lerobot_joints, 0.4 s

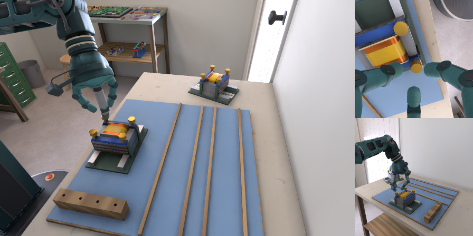R joints -15 23 74 -29 -81 -118, 526 84 132, -8 9 -99, -69 71 12, 31, tips 0 -25 153, 21 12 152, -20 12 153. Torso joints 837. Base. Camera 839 -286 455, -21 74 -64, 97 25 -3
{"j1.pos": -15.2, "j2.pos": 23.2, "j3.pos": 74.0, "j4.pos": -28.8, "j5.pos": -80.7, "j6.pos": -118.1, "grip.pos": 21, "thumb_x.pos": 0.0, "thumb_y.pos": -24.6, "thumb_z.pos": 152.8, "index_x.pos": 20.6, "index_y.pos": 11.9, "index_z.pos": 152.4, "middle_x.pos": -20.4, "middle_y.pos": 11.8, "middle_z.pos": 152.6, "t1.pos": 836.9, "forward.pos": 0.0, "left.pos": 0.0, "turn_left.pos": 0.0}

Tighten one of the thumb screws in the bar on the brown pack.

{"j1.pos": -13.4, "j2.pos": 20.5, "j3.pos": 76.6, "j4.pos": -13.8, "j5.pos": -68.4, "j6.pos": -153.3, "grip.pos": 22, "thumb_x.pos": 0.0, "thumb_y.pos": -24.1, "thumb_z.pos": 153.1, "index_x.pos": 20.8, "index_y.pos": 12.3, "index_z.pos": 152.5, "middle_x.pos": -20.6, "middle_y.pos": 12.2, "middle_z.pos": 152.7, "t1.pos": 836.9, "forward.pos": -0.2, "left.pos": 0.0, "turn_left.pos": 0.0}
